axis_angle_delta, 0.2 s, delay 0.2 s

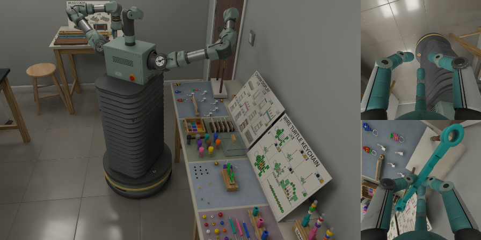R 386 -487 1100, -1 6 -100, 47 -88 -6, 4, tips 0 -16 146, 4 5 145, -7 5 144. L 327 316 1037, 0 0 -100, 76 -65 0, 32, tips 0 24 146, 21 -12 147, -21 -12 147. Base. Camera -1347 -963 1867, 73 32 -61, 43 -90 3

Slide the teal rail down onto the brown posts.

right position: 0.0 0.0 -3.0; rotation: 0.23 0.95 0.22 0.1; gripper: 0.0; thumb: 0.0 1.6 -0.8; index: -1.5 -1.2 -1.2; middle: 1.5 -1.0 -1.0
left position: 0.1 0.0 0.0; thumb: 0.0 0.0 0.0; index: 0.0 0.0 0.0; middle: 0.0 0.0 0.0
base: 0.0 0.0 0.0
